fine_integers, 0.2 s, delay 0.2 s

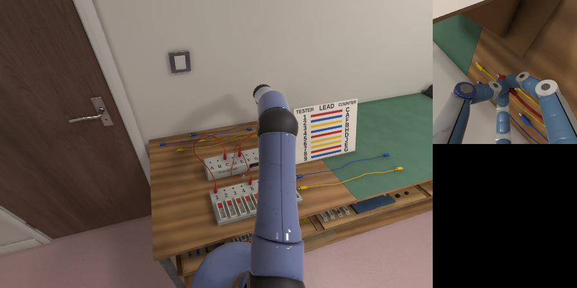R 662 -353 918, 15 -53 -84, 6 85 -53, 1, tips 0 -2 141, 11 3 145, -12 3 145. Base. Head -15 44. Camera 20 129 1509, 70 -19 -69, -26 -97 0
66188,-35268,91773,184,28644,-8234,122,0,-221,14150,1051,287,14454,-1227,335,14482,0,0,0,-2640,7665

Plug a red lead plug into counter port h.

63743,-32634,97493,4760,28569,-3011,1412,0,779,13549,-1800,-767,12354,1605,-740,12433,-10,-3,-1,-2640,7665
